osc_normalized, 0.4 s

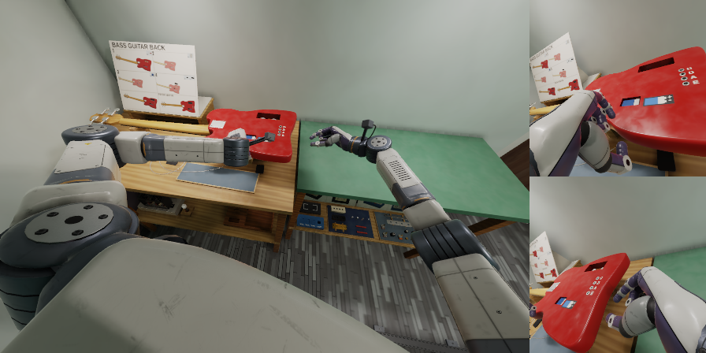R 680 93 969, -34 85 -41, 93 37 0, 10, tips 15 29 125, 16 65 125, 6 44 74, -10 40 66, -21 39 59. L 535 316 957, 37 3 -93, -66 -69 -28, 25, tips 16 -19 107, 17 -74 107, 6 -43 73, -10 -40 65, -22 -39 58. Base. Head 26 53. Camera 117 32 1440, 54 26 -80, 44 -90 0

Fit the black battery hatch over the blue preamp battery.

[0.000, 0.000, 0.000, 0.000, 0.000, 0.000, 0.79, 0.000, 0.000, 0.000, 0.000, 0.000, 0.000, 0.000, 0.000, 0.000, 0.000, 0.000, 0.000, 0.000, 0.000, 0.000, -0.125, -0.077, -0.099, -0.219, -0.294, 0.248, 0.40, 0.000, 0.000, 0.000, 0.000, 0.000, 0.000, 0.000, 0.000, 0.000, 0.000, 0.000, 0.000, 0.000, 0.000, 0.000, 0.000, 0.000, 0.000, 0.000, 0.000]
